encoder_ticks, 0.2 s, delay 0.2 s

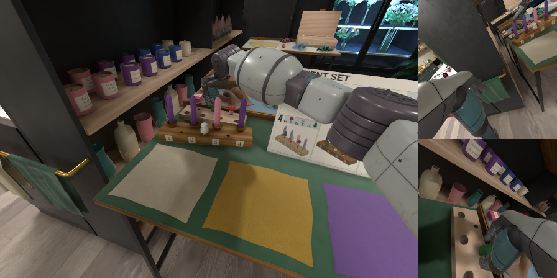R joints 122 12 -82 54 67 -58 9, 1034 37 61, 10 -15 -98, 84 55 0, 39, tips 22 29 153, 30 87 154, 6 89 154. L joints -2 55 75 129 82 -94 5, 409 599 154, 0 0 -100, -100 0 0, 119, tips 21 13 152, 30 -130 154, 6 -130 154. Torso joints 284. Base. Head 4 37. Camera 264 6 447, 80 6 -60, 7 -100 0
3437,2186,1111,2664,2811,1389,2150,39,22,29,153,30,87,154,6,89,154,2029,2673,2904,3517,2980,980,2104,119,21,13,152,30,-130,154,6,-130,154,284,0,0,2048,2093,2469

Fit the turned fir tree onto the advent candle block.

3435,2186,1111,2665,2810,1391,2151,37,21,31,153,30,85,155,6,86,154,2029,2673,2905,3517,2980,980,2104,119,21,13,152,30,-130,154,6,-130,154,284,0,0,2048,2094,2469
